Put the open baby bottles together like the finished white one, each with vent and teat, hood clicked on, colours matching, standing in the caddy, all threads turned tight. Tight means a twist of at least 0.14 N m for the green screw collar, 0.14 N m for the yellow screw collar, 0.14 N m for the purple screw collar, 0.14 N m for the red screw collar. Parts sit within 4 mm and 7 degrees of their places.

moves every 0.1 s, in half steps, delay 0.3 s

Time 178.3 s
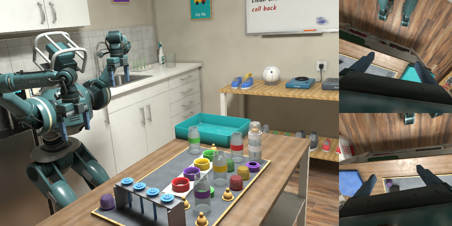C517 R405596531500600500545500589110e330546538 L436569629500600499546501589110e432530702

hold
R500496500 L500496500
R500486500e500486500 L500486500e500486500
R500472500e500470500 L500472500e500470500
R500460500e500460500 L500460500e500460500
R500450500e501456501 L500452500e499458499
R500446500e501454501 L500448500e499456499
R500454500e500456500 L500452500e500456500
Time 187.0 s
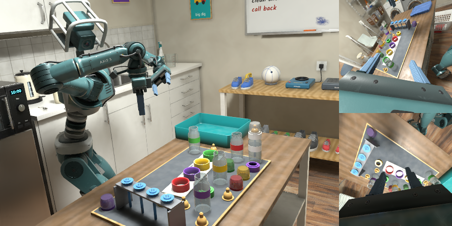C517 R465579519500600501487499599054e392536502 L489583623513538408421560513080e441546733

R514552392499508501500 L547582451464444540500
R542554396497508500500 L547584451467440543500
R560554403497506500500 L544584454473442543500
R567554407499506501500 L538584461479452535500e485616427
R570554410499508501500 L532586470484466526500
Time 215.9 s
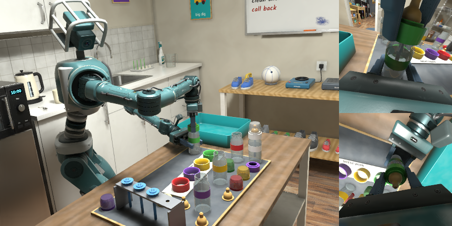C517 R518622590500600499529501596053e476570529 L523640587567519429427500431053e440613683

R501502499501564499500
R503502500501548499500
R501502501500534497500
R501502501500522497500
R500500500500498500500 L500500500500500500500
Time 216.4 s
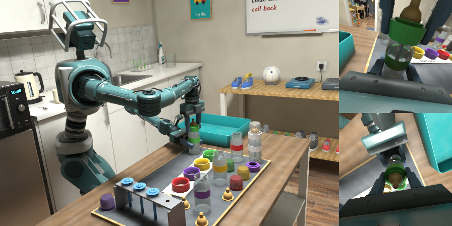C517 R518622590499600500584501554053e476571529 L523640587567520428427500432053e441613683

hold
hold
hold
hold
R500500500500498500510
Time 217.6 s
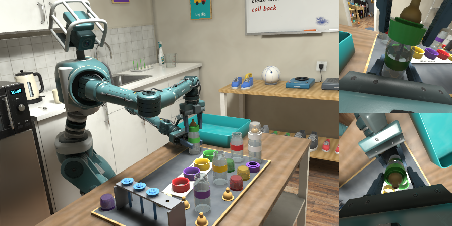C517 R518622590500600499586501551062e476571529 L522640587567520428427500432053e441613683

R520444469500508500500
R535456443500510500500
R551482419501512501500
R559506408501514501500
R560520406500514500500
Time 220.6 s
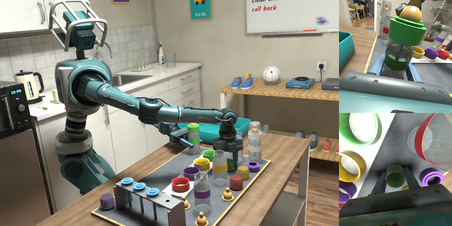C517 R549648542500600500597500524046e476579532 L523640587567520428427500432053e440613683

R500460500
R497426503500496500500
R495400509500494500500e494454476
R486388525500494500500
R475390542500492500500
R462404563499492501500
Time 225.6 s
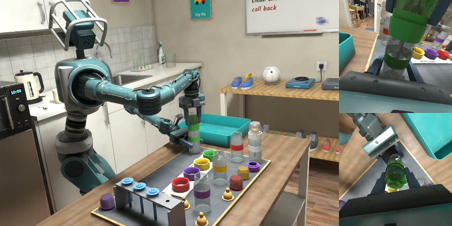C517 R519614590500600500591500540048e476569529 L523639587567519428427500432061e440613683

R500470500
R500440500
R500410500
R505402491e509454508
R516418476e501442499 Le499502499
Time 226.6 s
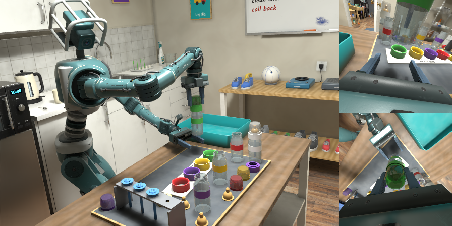C517 R526591580500600500592500540048e476556527 L523639587567519428427500432080e440613682

R518542471499500499500
R504528493
hold
hold
hold
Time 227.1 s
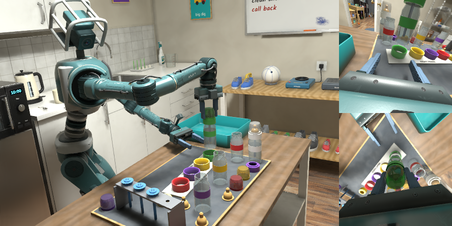C517 R535602567500600500592500540048e474559525 L523639587567519428427500432080e440612683

R499516499
R499532499
R499542499
R500542500
R500534500
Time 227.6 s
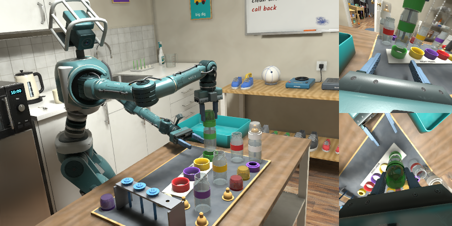C517 R535607567500600500592500540048e474561524 L523639587567519428427500432080e440612683

R500522500500500500510
hold
hold
hold
R500498500 L499500499
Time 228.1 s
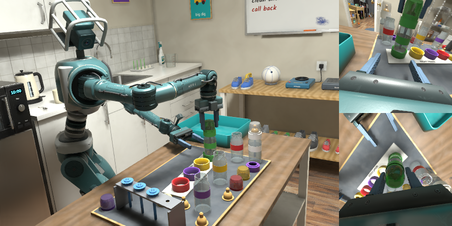C517 R534613567500600500592500540058e474564524 L523639587567519428427500432080e440612683

R500484500500502500500 L487502491501506501500
R500466500499506499500 L475504480500512503500
R500436500499516499497 L457502464499520501500
R498414496497526500500e504464504 L441500449500530500500e501496499
R494418473497528500500 L430498443501534499500e511488494
R489442450496528499500 L429498442500536500500e512486489
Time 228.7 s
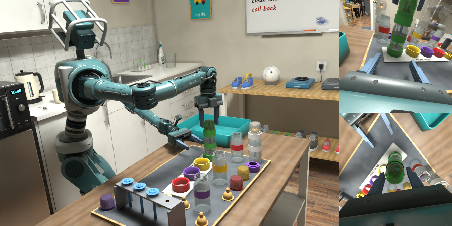C517 R535606567500600499594500535055e474561524 L517640582560520423421499439080e441612683

R484474419496530499500 L427500443500536500500e510488482
R480500396496534499500 L432500447500532500500
R477514385496536502500 L448500459500524500500
R477518385496534502500 L467502473500516500500
R477516385494534500500 L484500488500510500500
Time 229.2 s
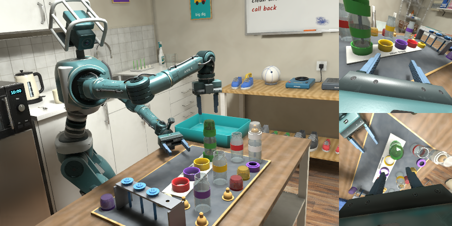C517 R531593550501600495600500507055e468556517 L498639567533520408406500466080e443609679

R475516384494536500500 L494500497
R475516384496536502500
R475516387496536502500
R475516387494536500500
R475516387494534500500
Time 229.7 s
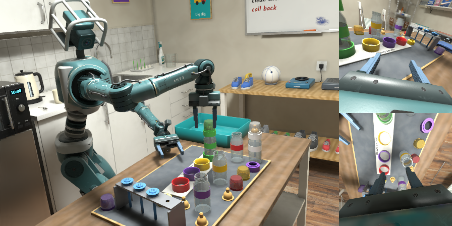C517 R525598519497600492596500473055e455558507 L494640564525520405403500474080e444608677

R475516384496534502500
R475518387495536503500
R477528399495534503500
R481540419496530502500
R489542450496522502500
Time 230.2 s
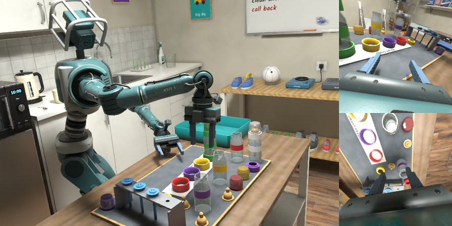C517 R518603485492599490580500440055e449559504 L494640564525520405403500474080e444608677

R497536479499514501500
R501520496
hold
hold
hold
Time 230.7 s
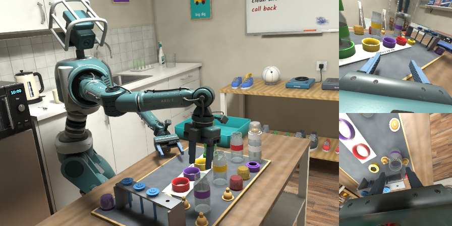C517 R516611476489599490571501429055e451561505 L494640564525520405403500474080e444608677

R500516500499500499500
R500532500
R500546500
R501550499e503504500
R501538499e501498501
R500520500499500499483e500502500
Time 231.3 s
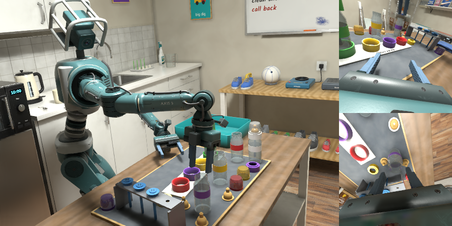C517 R516616476490599489571500429055e450562504 L494640564525520405403500474080e444608677

Re500502500
R500502500
hold
R500496500
R500482503501498501497
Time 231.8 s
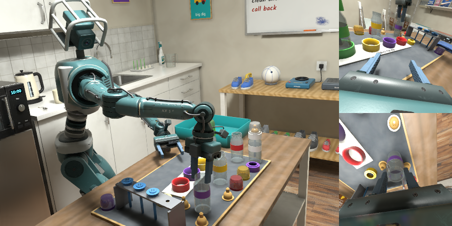C517 R516623476490599489571499429041e450562504 L494640564525520405403500474080e444608677

R498464511500494500500
R490452544500484500500
R480446579500474500500
R475454606500468500500
R473466618500468500500
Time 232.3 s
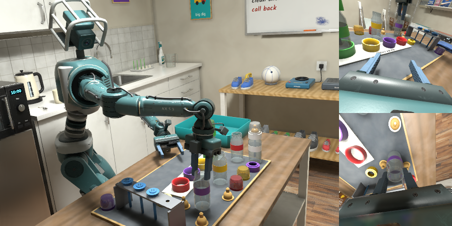C517 R515616480490599488575499433040e447561503 L494640564525520405403500474080e444608677

R471474622501468501500
R470478623501468501500
R470480626501468501500
R470480626501468501500
R470478626501466501500
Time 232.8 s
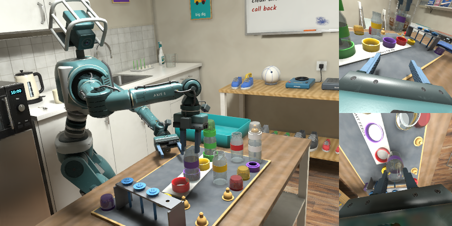C517 R508608507494599486590499455040e438559499 L494640564525520405403500474080e444608677

R470480626501466501500
R470480626501468501500e549496520 Le501500499
R470482626501468501500
R473492623501468501500
R475506612501470501500
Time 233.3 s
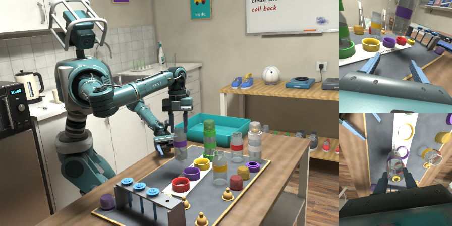C517 R500602540499599484599499485040e445559502 L494640564525520405403500474080e444608677

R482520577501478501500
R491528540501486501500
R497520516
R499506504500498500500
hold
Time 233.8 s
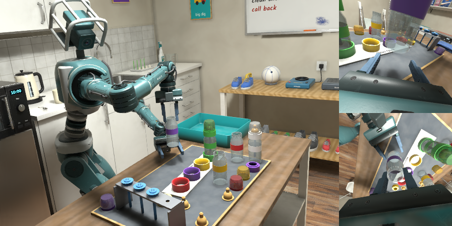C517 R493604567502599485599500511040e458560510 L494640564525520405403500474080e444608677

hold
R497514495
R494530492
R494554495
R499570499
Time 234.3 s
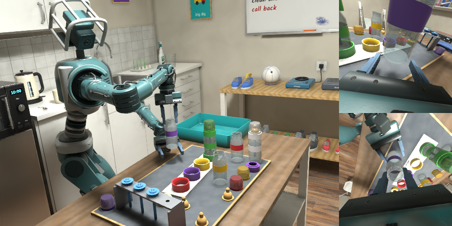C517 R493605568502599485599500512040e458560509 L494640564525520405403500474080e444608677

R500564500
R500546500
R500528500
R500518500500500500512
R500510500
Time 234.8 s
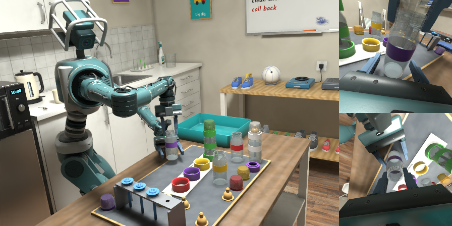C517 R492620567502599485599500511040e457564509 L494640564525520405403500474080e444608677

hold
hold
R500496500
R500480500
R498462496500498500500
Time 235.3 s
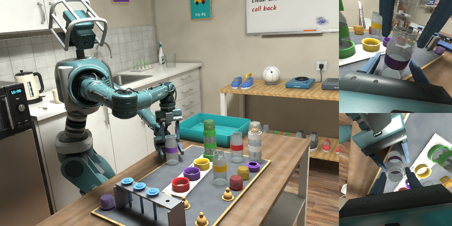C517 R492623567502599485599500511052e457565509 L494640564525520405403500474080e444608677

R490438475503492500500
R477426450504488501500
R461442417506486503500
R452470395506486503500
R448492384504486501500e354484456
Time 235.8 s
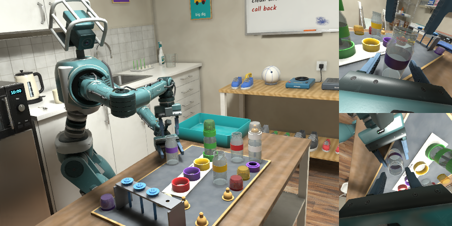C517 R490613563502599486599500515052e450561504 L494640564525520405403499474080e444608677

R448504384504486501500e355494473
R447508383506486503500
R447510383504486504500
R445510384503486503500
R445508384503484503500e398500518
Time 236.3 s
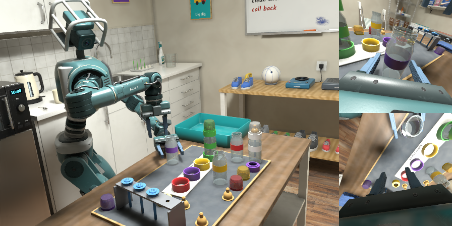C517 R478608535503600492596500528052e412558495 L494639564525520405403500474080e444608678

R445510384504484504500e415506520
R447512385504484504500
R450522391504486504500
R455532403503486503500
R470538435503490503500
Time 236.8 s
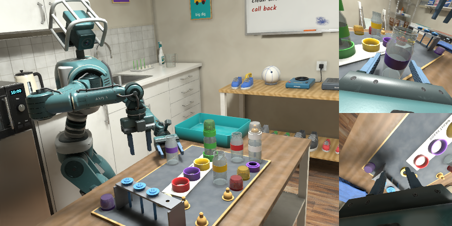C517 R462611501501600498591500542052e386557499 L494639564525520405403500474080e444608677

R485536468501494501500e493510502
R497522489
hold
hold
hold
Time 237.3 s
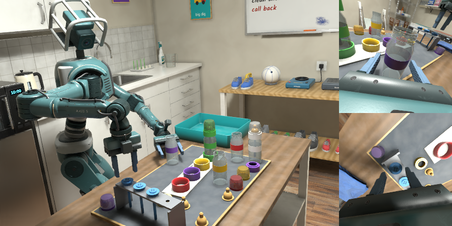C517 R455619486500600501587500549052e382558501 L494640564525520405403500474080e444608677

hold
R502508504
R502518507
R500524506
R501526501
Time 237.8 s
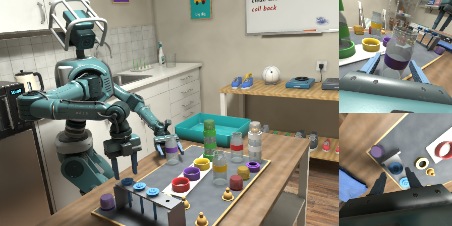C517 R455620486500600500587500549052e382558501 L494640564525520405403500474080e444608677

R500520500
R500512500500500500483
hold
hold
hold
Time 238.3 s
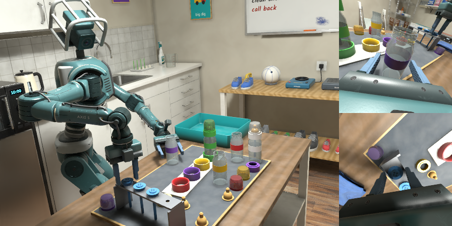C517 R455625486500600500587500549052e383559501 L494640564525520405403500474080e444608677

R500496500 L500500500500500500468
R500482500
R500460500
R501426501500500500497e495494503
R501398501500498500500e499488501
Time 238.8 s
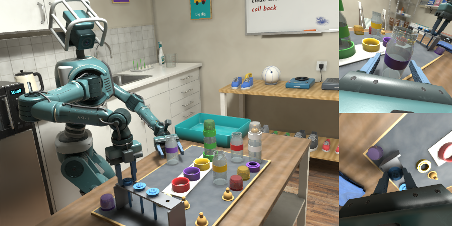C517 R455625487500600500587500549038e383558501 L494640564525520405403500474073e444608677

R500382503500492500500e503482500 L500500500
R502378507500486500500e510468498
R510380525501470501500e518448498
R522392547501454501500e523426502 L500500500500500500495
R537422579500446500500e529424504
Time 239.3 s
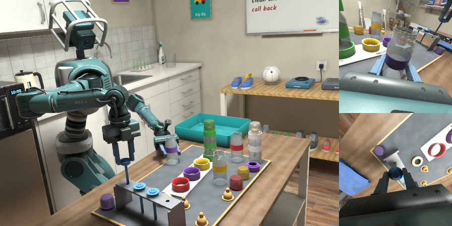C517 R455601487500600499585500552038e383554501 L494640564525520405403500474052e444608677

R548456602500446500500e538444499
R553486615501446501500e556476488
R553504617501446501500
R553510617503446500500
R553510620503448500500
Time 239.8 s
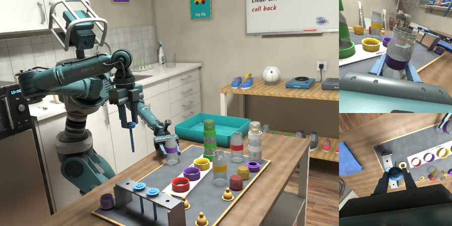C517 R464579505500600499556501583038e392539500 L494639564525520405403500474051e444608677

R553512620501448501500
R555512619500446500500
R552512616501448499500
R549514613503450500500e662600535
R547524609501452501500e643580553 Le499498499
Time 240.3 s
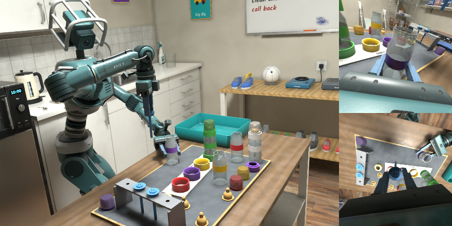C517 R478582537499600499510501600038e423548496 L494640564525520405403500474051e444608677

R544532601500454500500e612546558
R531536571501462499500e561522536
R516536536501474499500e521508513
R505524512e501498501
R502508504500496500500
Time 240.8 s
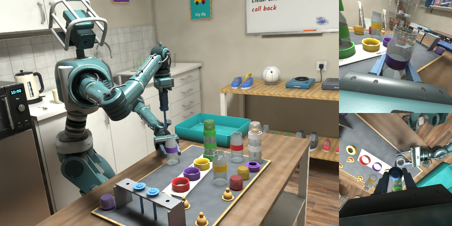C517 R490588565500600499465501594038e456565508 L494640564525520405403500474051e444608677

hold
hold
R501514496
R502532491
R503558494
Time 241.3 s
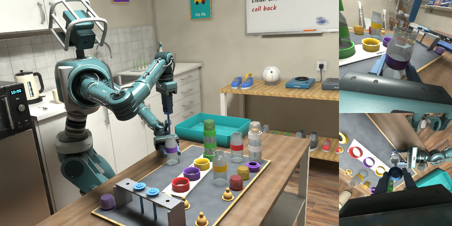C517 R491592568500600499457501590038e456565508 L494640564525520405403500474051e444608677

R501578499
R500588500
R500582500
R500560500
R500538500
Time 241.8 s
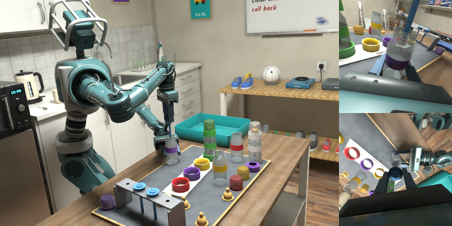C517 R492606567500600499457500590038e452567506 L494640564525520405403500474051e444608677

R500522500
R500516500500500500510
hold
R500504500
hold
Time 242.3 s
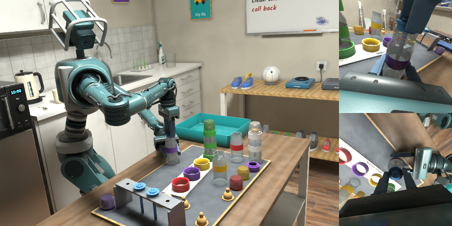C517 R492618567500600500457500590038e450569505 L494640564525520405403500474051e444608677

R499502501
R499488499500504500500
R500474492500508500496
R505470461500520500500
R507478429500532500500
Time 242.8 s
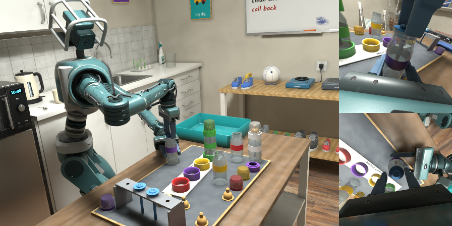C517 R492618567500600500458500591048e450569505 L494639564525520405403500474051e444608678

R509496400500540500500
R511514386500546500500
R510526380500548500500
R510530380500548500500
R512528382500548500500e457472491
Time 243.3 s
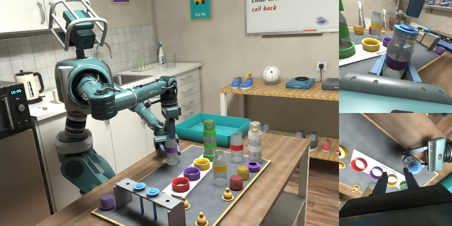C517 R494615547500600500487500599043e437559499 L494639564525520405403500474051e444607677

R511528383500548500500e471482496
R511530383499548499500e479488497
R511532383499548499500
R512530385499548499500
R511534386500548500500
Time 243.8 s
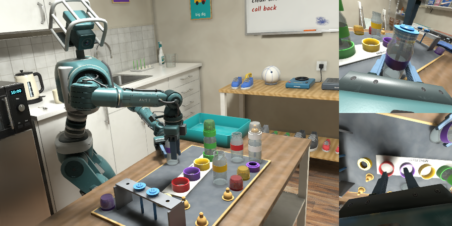C517 R497623515499600501532499595043e426551496 L494639564525520405403500474051e444608678

R510544396500546500500
R508550410499542501500
R507546442497530500500
R503538473499518499500
R501522493499510499500
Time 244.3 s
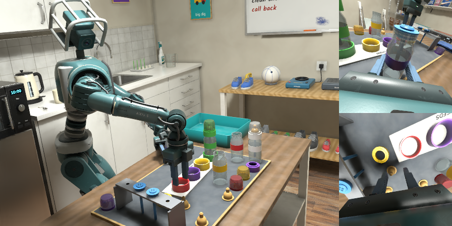C517 R500635484499600501572500570043e430554497 L494639564525520405403500474051e444607678

hold
hold
R501500501
R501502501
R504514501
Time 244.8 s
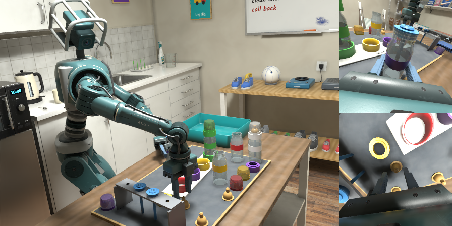C517 R500639482500600500576500565043e432556497 L494639564525520405403500474051e444608677

R504526501
R503538500
R501542499
R500534500
R500518500500500500479
R500508500
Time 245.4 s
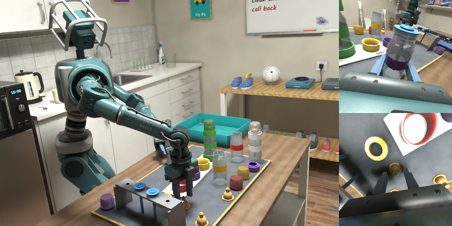C517 R501646482500600500576500565043e435560498 L494639564525520405403500474051e444608677

hold
hold
R500498500
R500484503500496500500
R499464510500490500500
